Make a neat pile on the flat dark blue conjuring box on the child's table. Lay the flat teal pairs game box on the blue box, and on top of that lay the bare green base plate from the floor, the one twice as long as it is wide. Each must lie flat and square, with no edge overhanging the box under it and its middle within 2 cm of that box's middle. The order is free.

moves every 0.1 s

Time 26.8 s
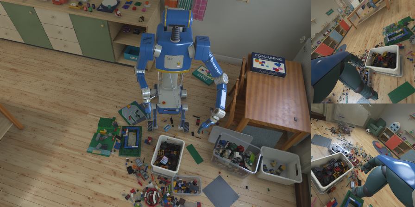C553 R492887512512599500497500400060t515509624i521584625m504584625e466853616 L609898482500600500586500552094t515508624i521399626m504399625e647833569

L504499500500503500500
hold
hold
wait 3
L499498501
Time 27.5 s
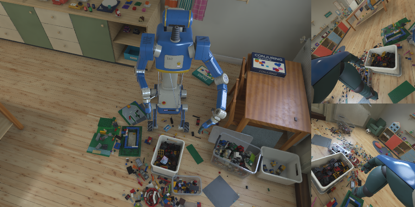C553 R492887512512599500497500400060t515509624i521584625m504584625e466853616 L610898481500600500587500548094t515508624i521399626m504399625e647833569

hold
L499499501
hold
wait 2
R500500501 L500500501
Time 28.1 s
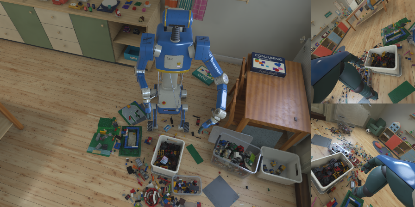C553 R492887512512599500497500400060t515509624i521584625m504584625e466853616 L610898481500600500587500548094t515508624i521399626m504399625e647833569

R500503501e500505500 L500503501e500505499
R500507501e500509499 L500506501e500509499
R499511500e500513499 L500510500e500512499
R499513500e500515499 L500513500e500515499
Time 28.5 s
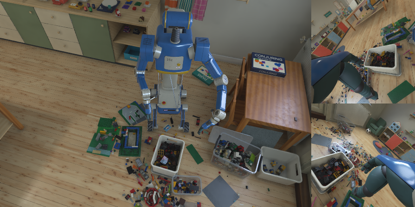C553 R492891512512599500497500400060t515509624i521584625m504584625e466856616 L610902481500600500587500548094t515508624i521399626m504399625e647836569

R500517501e500518499 L499516501e500518499
R500519501e500520500 L499518501e499520499
R499522501e500521500 L500521501e498521499
R499525500e500521500 L500525501e497523499
